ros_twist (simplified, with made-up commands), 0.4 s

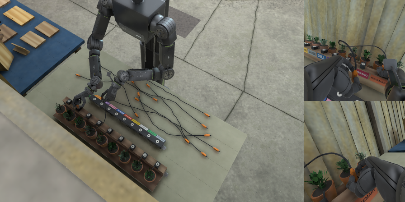R 647 -33 108, 77 48 -41, 59 -79 18, 0, tips 20 31 89, 16 50 92, 5 38 53, -9 36 47, -18 35 43. L 518 52 132, 57 -56 -61, -74 -66 -8, 2, tips 16 -28 91, 17 -49 91, 5 -38 53, -9 -36 47, -18 -35 43. Base. Camera 889 720 1314, -40 -30 -87, -59 80 0

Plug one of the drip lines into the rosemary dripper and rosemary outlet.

right_twist: {linear: {x: 0.000, y: 0.002, z: 0.021}, angular: {x: 0.00, y: 0.00, z: 0.00}}
right_gripper: {position: 0.000}
right_thumb: {thumb_x: 0.003, thumb_y: -0.037, thumb_z: 0.025}
right_index: {index_x: -0.009, index_y: 0.037, index_z: 0.033}
right_middle: {middle_x: 0.000, middle_y: 0.000, middle_z: 0.000}
right_ring: {ring_x: 0.000, ring_y: 0.000, ring_z: 0.000}
right_little: {little_x: 0.000, little_y: 0.000, little_z: 0.000}
left_twist: {linear: {x: 0.001, y: 0.000, z: -0.001}, angular: {x: 0.00, y: 0.00, z: 0.00}}
left_gripper: {position: 0.000}
left_thumb: {thumb_x: 0.000, thumb_y: 0.000, thumb_z: 0.000}
left_index: {index_x: 0.000, index_y: 0.000, index_z: 0.000}
left_middle: {middle_x: 0.000, middle_y: 0.000, middle_z: 0.000}
left_ring: {ring_x: 0.000, ring_y: 0.000, ring_z: 0.000}
left_little: {little_x: 0.000, little_y: 0.000, little_z: 0.000}
cmd_vel: {linear: {x: 0.000, y: 0.000}, angular: {z: 0.000}}
